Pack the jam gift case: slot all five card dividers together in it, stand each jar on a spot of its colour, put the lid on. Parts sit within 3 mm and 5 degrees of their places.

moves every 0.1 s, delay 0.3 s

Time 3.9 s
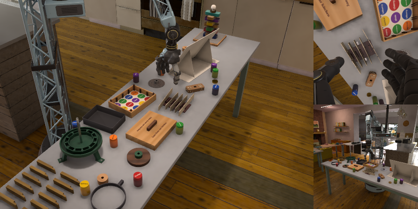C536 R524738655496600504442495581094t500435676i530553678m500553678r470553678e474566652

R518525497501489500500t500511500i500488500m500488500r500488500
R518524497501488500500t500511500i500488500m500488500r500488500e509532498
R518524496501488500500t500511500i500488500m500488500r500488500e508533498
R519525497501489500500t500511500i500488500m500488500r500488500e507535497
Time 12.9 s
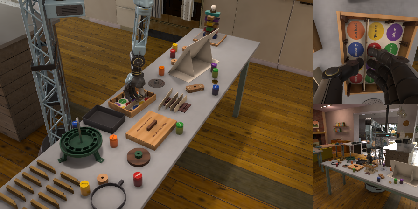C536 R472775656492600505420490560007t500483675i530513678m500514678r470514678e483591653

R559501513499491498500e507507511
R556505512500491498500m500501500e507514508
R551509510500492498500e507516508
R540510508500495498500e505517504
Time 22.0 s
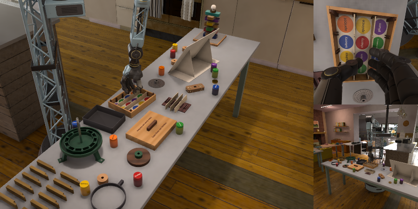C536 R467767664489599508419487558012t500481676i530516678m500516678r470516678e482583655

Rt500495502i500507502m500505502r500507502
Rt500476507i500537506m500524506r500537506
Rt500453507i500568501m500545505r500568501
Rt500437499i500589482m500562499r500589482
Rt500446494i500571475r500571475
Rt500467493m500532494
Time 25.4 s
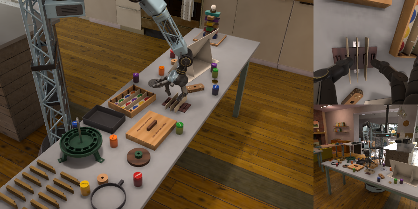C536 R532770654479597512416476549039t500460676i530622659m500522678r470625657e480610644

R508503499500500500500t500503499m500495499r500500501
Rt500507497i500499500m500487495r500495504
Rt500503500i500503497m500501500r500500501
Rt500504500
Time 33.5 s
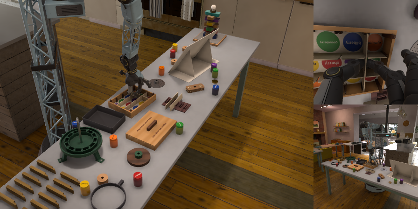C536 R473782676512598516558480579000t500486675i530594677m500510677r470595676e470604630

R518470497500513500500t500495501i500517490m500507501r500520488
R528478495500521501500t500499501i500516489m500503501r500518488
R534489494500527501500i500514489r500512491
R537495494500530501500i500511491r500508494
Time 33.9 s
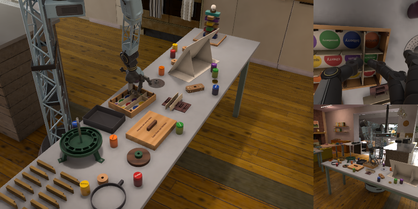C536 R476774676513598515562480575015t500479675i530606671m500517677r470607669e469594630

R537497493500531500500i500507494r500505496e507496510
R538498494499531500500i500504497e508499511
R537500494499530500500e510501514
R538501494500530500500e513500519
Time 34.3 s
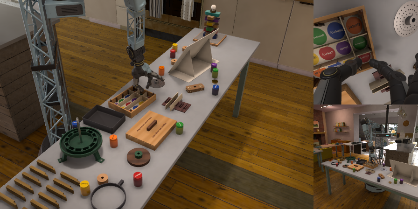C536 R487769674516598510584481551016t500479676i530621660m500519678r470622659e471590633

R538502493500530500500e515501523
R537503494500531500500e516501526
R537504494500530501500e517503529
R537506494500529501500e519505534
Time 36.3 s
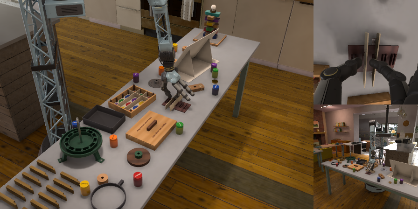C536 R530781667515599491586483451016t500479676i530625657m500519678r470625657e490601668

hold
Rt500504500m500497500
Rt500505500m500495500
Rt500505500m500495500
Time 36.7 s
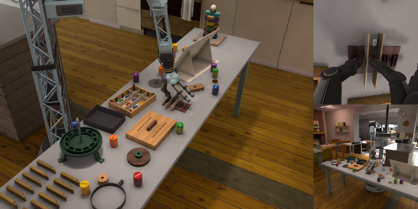C536 R530782667515598491585483451016t500479676i530625657m500519678r470625657e490602668

Rt500505500m500495500
Rt500505500m500495500
Rt500505500m500495500
Rt500505500m500495500
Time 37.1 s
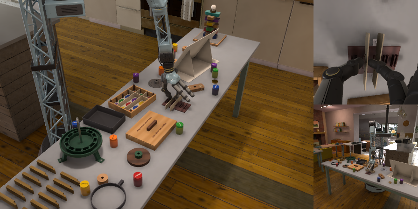C536 R530782667515598491585483451006t500484676i530625657m500514678r470625657e490602668

Rt500504498i500499501m500494497
Rt500510495i500495504m500483492r500496503
Rt500517491i500493506m500473485r500493506
R500497500t500518490i500493506m500472484r500492506
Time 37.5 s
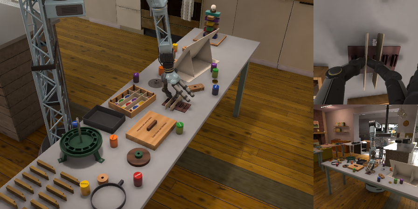C536 R530782667515598491585483451000t500488677i530625657m500511679r470625657e490602668

R500491500t500519491i500492506m500471484r500492506
R500481500500499500500t500518491i500492506r500492506
R500471500500497500500i500492506r500492505
R495463500500491500500i500492505r500492505
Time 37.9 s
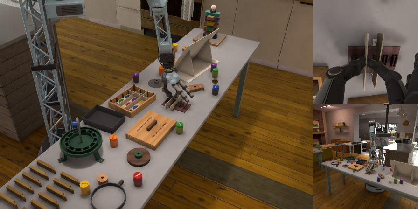C536 R530781667515598491585483451000t500489675i530618663m500509677r470617663e490601668

R486460500499483501500i500492505r500492505
R474466498499477501500r500492505
R466478498499474501500i500494503r500492505e477478457
R460490498499473501500r500493504e476490452
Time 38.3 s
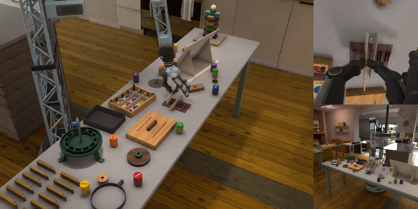C536 R529769667516598492589482459000t500489675i530607670m500509677r470608670e489591669

R456497499499472501500i500495502e477498456
R454501500498472501500i500495502e478502459
R453504499498471500500e479506462
R453506499498471500500i500496502r500499500e481508467
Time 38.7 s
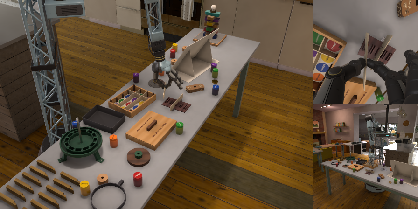C536 R515760666517598496598483494000t500489675i530601674m500509677r470599675e481581654

R453507499499471500500
R453508500499471500500
R453507499498471500500r500498501
R454508499498472500500e486511479
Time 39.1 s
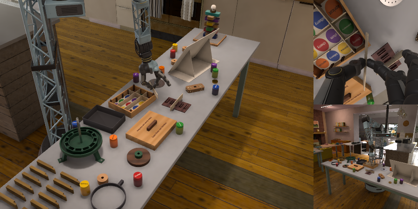C536 R496762666518598500592483535000t500489675i530596676m500509677r470597676e472582638

R454509499499475500500e485513478
R457509499499479499500
R467508499499487499500
R479507500500495500500
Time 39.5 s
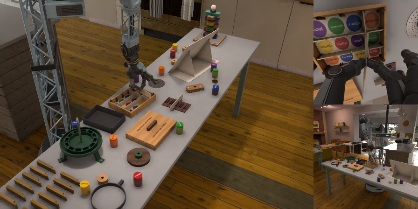C536 R477765666517598505570484569000t500489675i530595676m500509677r470595676e466586628

R490504501500499501500
hold
hold
R500503499498500502500
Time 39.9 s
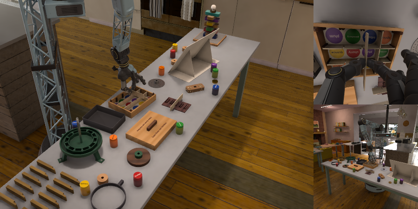C536 R464768665517598507558484580000t500489675i530594677m500509677r470595677e461592622

R500507498496501503500
R500510500496501502500
R499510501
R498509500500500501500
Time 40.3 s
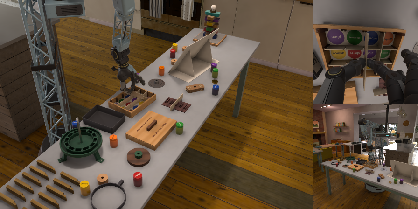C536 R464769665516599506558486580000t500489675i530594677m500509677r470595677e463592623

R499508500502500502500
R501508500503500504500
R501508499503500504500
R502508498504500503500
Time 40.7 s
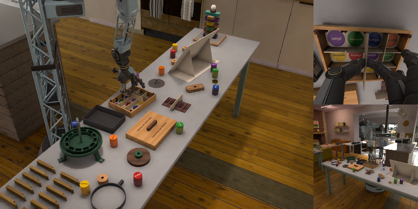C536 R464773665514599503559489580000t500489675i530594677m500509677r470595677e467595627

R502509498506500501500
R501511498506500499500
R500512499505500497500
R501512499503500497500e482517479
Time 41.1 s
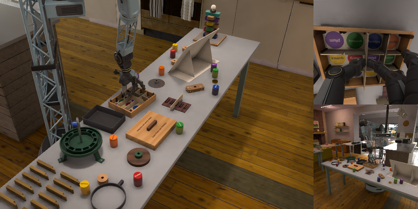C536 R464777665509599509560488579000t500489675i530594677m500509677r470595677e468597627

R500510500502500499500e487513485
R500507500e494508493
Re497505497
hold
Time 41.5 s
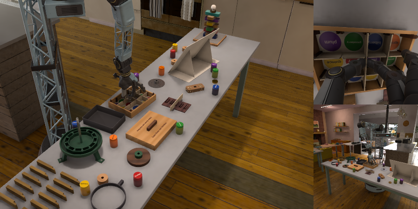C536 R464781664512598515559481579000t500490675i530594677m500509677r470595677e461603619

hold
R501501500t500513494m500478489
Rt500504498m500492497
R501501500t500499500m500500501
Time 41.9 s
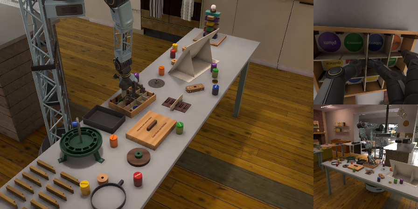C536 R464782664511598515559481578000t500490675i530594677m500509677r470595677e459604617

Rm500501500
Rt500499500
R500499500m500500499
R500492500t500497500m500502500
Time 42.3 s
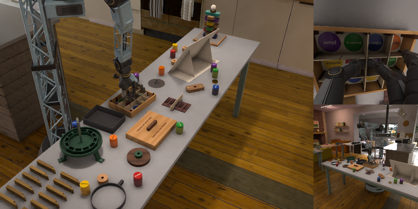C536 R464782664511598515559481578000t500488675i530594677m500511678r470595677e459604617

R502484500t500492500i500510495m500507500r500510495
R509474500500503499500t500491501i500517491m500508500r500517491
R517470500500507500500t500494501i500520488m500505500r500518489
R530476499500516500500i500516489r500515490
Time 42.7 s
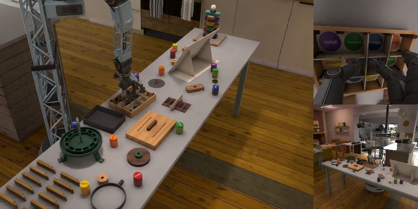C536 R465779664512598515559481578005t500485675i530596676m500514678r470597676e459601617

R540487500500523501500i500514490r500512491
R545494499500527501500i500510492r500511491
R546496499500528500500
R544498499500529500500
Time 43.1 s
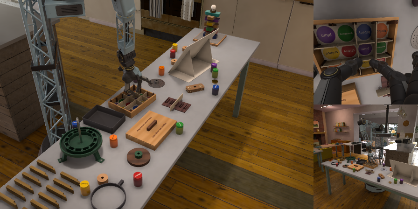C536 R473770664514598513571481568016t500480676i530616664m500519678r470615665e460592620

R544499499500528500500e516500519
R545499500500528500500i500501499e518500523
R545500500499528500500e521500528
R544501499499528500500e522501531
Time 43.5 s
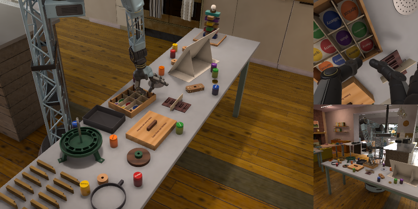C536 R492768663517598507592482535016t500480676i530624658m500519678r470624658e466590628

R544502499499528500500
R543504499500527500500
R541504499500526500500
R534505499500521500500
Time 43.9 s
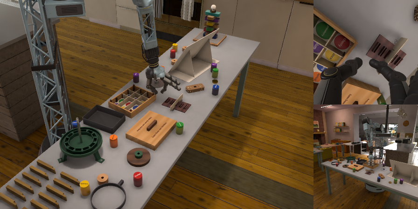C536 R510769663518598499598482496016t500480676i530624657m500519678r470624657e475589639

R527505500499515500500e521505547
R523505499499511500500e514507533
R522505500499509500500e500513494
R521505499500507500500e489516465
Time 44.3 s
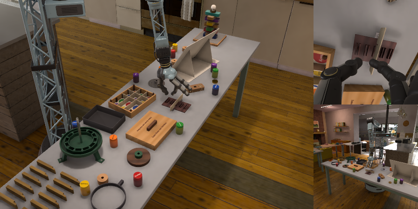C536 R526771663516599494591483463016t500480676i530625657m500519678r470624657e485590659

R519505497500505500500e489518466
R513503498e495512484
R507501502e500505498
R501500501
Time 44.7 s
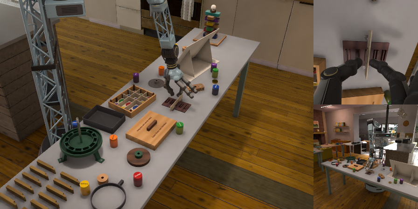C536 R534773663515599492586483453016t500480676i530625657m500519678r470624657e486595660

hold
hold
R502504499500501500500
R503509497
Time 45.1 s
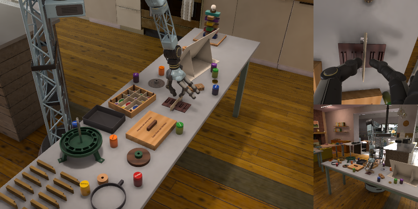C536 R537773663515598491586483452016t500480676i530625657m500519678r470624657e485598657

R503514496
R503515498
R501515500
R500512501
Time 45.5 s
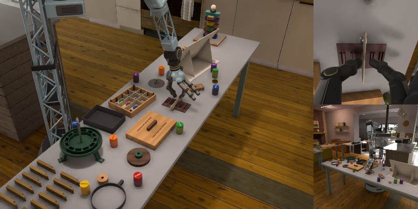C536 R538777662515598491585483451016t500480676i530625657m500519678r470624657e485602656

R500507500
hold
hold
R500500500
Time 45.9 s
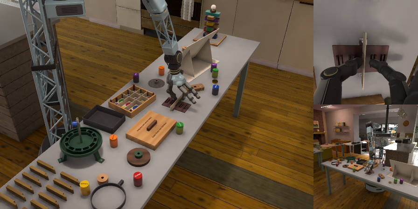C536 R538781662515599491586483451016t500480676i530625657m500519678r470624657e486606656

Rt500501500m500499500
Rt500505500m500496500
Rm500495500
Rt500505500m500495500
Rt500505500m500495500
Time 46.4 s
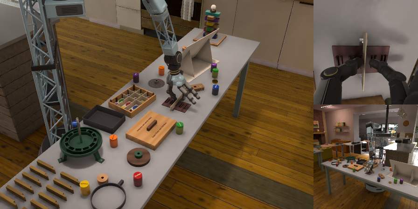C536 R538782662515598491586483451014t500481676i530625657m500518678r470624657e486607656

Rt500505500m500495500
Rt500505500m500495500
Rt500500499m500495500
Rt500506497i500498502m500491496r500499501
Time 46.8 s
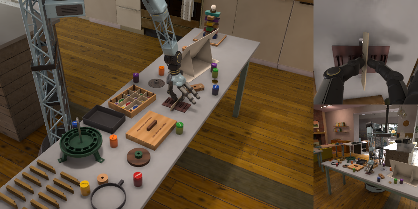C536 R538782662515598491586483451003t500486676i530625657m500512678r470624657e486607656

Rt500513494i500493506m500481490r500493506
Rt500521490i500493506m500473484
R500494500i500492506r500492506
R500487500t500520490i500492506m500474485r500492506
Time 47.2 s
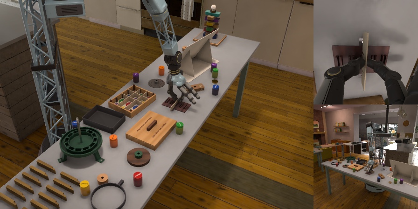C536 R538782662515598491586483451000t500487676i530622659m500508677r470623659e486607656

R500475500500499500500i500492506r500492506
R499465500500497500500i500492505r500492505
R489458498500489500500i500492505r500492505
R475459497499481501500i500492505r500492505e490452498
